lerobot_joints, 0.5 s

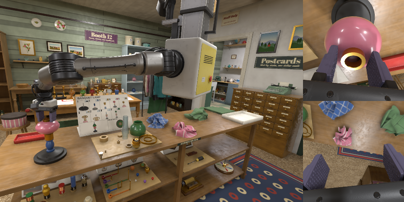R joints 164 76 -135 115 116 -109 37, 351 -434 587, 0 0 -100, 0 -100 0, 94. L joints 79 61 -98 71 90 -72 -43, 557 517 222, 0 0 -100, 81 59 0, 51. Torso joints 500. Base. Camera -319 811 524, 56 -80 -23, -81 -58 6
{"right_j1.pos": 164.4, "right_j2.pos": 76.1, "right_j3.pos": -134.9, "right_j4.pos": 115.0, "right_j5.pos": 115.6, "right_j6.pos": -109.3, "right_j7.pos": 36.6, "right_grip.pos": 100, "left_j1.pos": 79.4, "left_j2.pos": 60.6, "left_j3.pos": -98.0, "left_j4.pos": 71.4, "left_j5.pos": 90.3, "left_j6.pos": -72.1, "left_j7.pos": -42.5, "left_grip.pos": 55, "t1.pos": 500.4, "forward.pos": 0.0, "left.pos": 0.0, "turn_left.pos": 0.0}

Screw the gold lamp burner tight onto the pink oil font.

{"right_j1.pos": 164.4, "right_j2.pos": 76.2, "right_j3.pos": -134.9, "right_j4.pos": 115.0, "right_j5.pos": 115.6, "right_j6.pos": -109.4, "right_j7.pos": 36.6, "right_grip.pos": 100, "left_j1.pos": 81.9, "left_j2.pos": 63.4, "left_j3.pos": -97.1, "left_j4.pos": 78.7, "left_j5.pos": 89.1, "left_j6.pos": -75.5, "left_j7.pos": -36.6, "left_grip.pos": 78, "t1.pos": 500.4, "forward.pos": -0.1, "left.pos": -0.2, "turn_left.pos": 0.0}
